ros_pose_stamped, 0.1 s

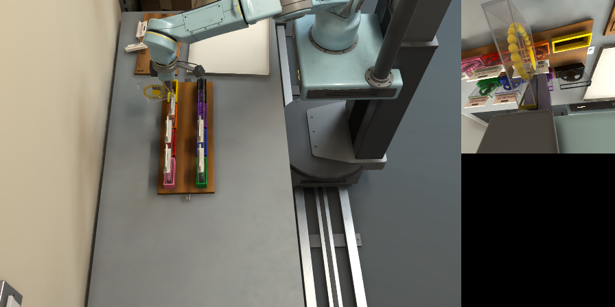R 588 303 152, 1 2 -100, 0 -100 -2, 1. Base. Camera 441 1236 1281, -2 -53 -85, -100 3 0
pose: {position: {x: 0.5876, y: 0.3032, z: 0.1524}, orientation: {x: -1.000, y: 0.000, z: -0.006, w: 0.009}}
gripper: {position: 0.0008}
base: {forward: 0.0000, left: 0.0000, turn_left: 0.000}

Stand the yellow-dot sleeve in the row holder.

pose: {position: {x: 0.5867, y: 0.3014, z: 0.1414}, orientation: {x: -1.000, y: 0.001, z: 0.000, w: 0.001}}
gripper: {position: 0.0000}
base: {forward: 0.0000, left: -0.0001, turn_left: 0.000}
